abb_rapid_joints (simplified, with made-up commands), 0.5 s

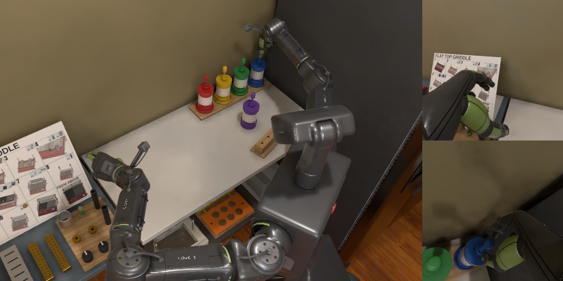R joints 64 75 -43 52 50 -70 42, 451 -761 1032, 7 1 -100, 39 -92 2, 34, tips 15 22 125, 24 71 125, 7 71 126, -10 40 66, -22 40 57. L joints 107 43 -113 108 30 -43 124, 606 93 1085, 39 -52 -76, -92 -25 -30, 80, tips 15 1 124, 23 -95 125, 6 -94 125, -10 -40 66, -22 -39 60. Torso joints 442. Base. Camera -28 694 2148, 28 -60 -75, -88 -48 5
T_ROB_R: MoveAbsJ [63.7,74.8,-43.5,52.2,49.6,-70.5,42.4], v10, fine, tool0;
T_ROB_R: g_MoveTo 34.0;
T_ROB_R: Set_thumb [15.1,22.0,124.6];
T_ROB_R: Set_index [23.5,71.1,125.3];
T_ROB_R: Set_middle [6.7,71.0,125.5];
T_ROB_R: Set_ring [-9.9,40.0,65.7];
T_ROB_R: Set_little [-21.7,39.8,57.5];
T_ROB_L: MoveAbsJ [106.8,43.0,-113.1,107.7,29.8,-42.6,124.0], v10, fine, tool0;
T_ROB_L: g_MoveTo 80.1;
T_ROB_L: Set_thumb [15.3,0.8,124.0];
T_ROB_L: Set_index [23.4,-94.5,125.0];
T_ROB_L: Set_middle [6.4,-94.2,125.3];
T_ROB_L: Set_ring [-10.1,-39.8,66.3];
T_ROB_L: Set_little [-21.5,-39.2,59.6];
Set_torso [442.0];
Set_base [0.0,0.0,0.0];

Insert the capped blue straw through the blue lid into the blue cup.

T_ROB_R: MoveAbsJ [64.1,84.8,-40.4,62.7,54.7,-78.1,41.3], v200, fine, tool0;
T_ROB_R: g_MoveTo 33.9;
T_ROB_R: Set_thumb [15.3,21.8,124.6];
T_ROB_R: Set_index [23.5,70.7,125.3];
T_ROB_R: Set_middle [6.7,71.1,125.5];
T_ROB_R: Set_ring [-9.9,39.8,66.2];
T_ROB_R: Set_little [-20.9,38.7,60.0];
T_ROB_L: g_MoveTo 80.6;
T_ROB_L: Set_thumb [15.1,1.2,124.0];
T_ROB_L: Set_index [23.5,-95.1,125.4];
T_ROB_L: Set_middle [6.3,-95.0,124.9];
T_ROB_L: Set_ring [-10.0,-39.8,65.7];
T_ROB_L: Set_little [-20.8,-39.3,59.2];
